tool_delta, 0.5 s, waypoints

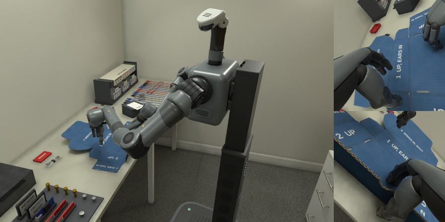R -185 845 1304, 6 100 -1, -100 6 7, 58, tips 17 8 123, 27 81 124, 6 83 123, -16 87 121. L -353 775 1201, 0 100 0, 31 0 -95, 61, tips 17 -8 123, 27 -86 125, 6 -85 125, -16 -86 121. Base. Camera 865, 1 45 90, 100 -2 0

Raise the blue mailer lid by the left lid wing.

R499498516505499500512t500500501i501515501m500510503r500500500 L399488478500500465500t500500500i500499500m500500500r500500500 B500500500
